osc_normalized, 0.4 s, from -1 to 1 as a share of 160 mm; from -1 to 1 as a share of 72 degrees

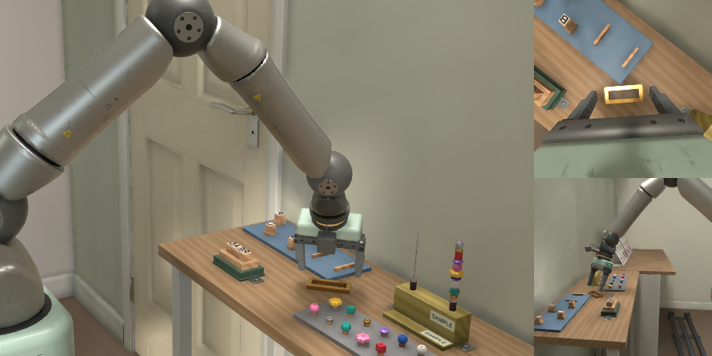R 631 -59 44, 29 27 -92, 68 -73 0, 95. Camera -218 -1070 622, 54 78 -30, 83 -56 3

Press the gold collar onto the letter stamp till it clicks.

[0.004, -0.001, -0.037, 0.000, 0.000, 0.000, -0.73]
